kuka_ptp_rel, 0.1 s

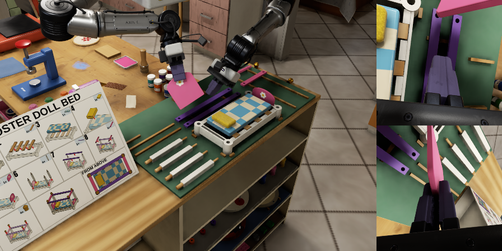R joints 81 61 -97 134 43 -81 14, 454 -263 197, 53 -11 -84, 76 -39 53, 5. L joints 75 7 -97 80 96 -45 -13, 494 -156 121, -9 -60 -79, -97 -12 21, 0. Torso joints 411. Base. Camera 1293 -849 817, -63 46 -63, 59 81 1

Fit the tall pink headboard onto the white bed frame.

R: PTP_REL {A1 0.09, A2 -1.12, A3 0.81, A4 -2.41, A5 2.94, A6 -0.08, A7 0.74}
R: GRIP(0.0)
L: PTP_REL {A1 -0.01, A2 -0.01, A3 -0.03, A4 0.06, A5 -0.04, A6 0.04, A7 0.08}
L: GRIP(0.1)
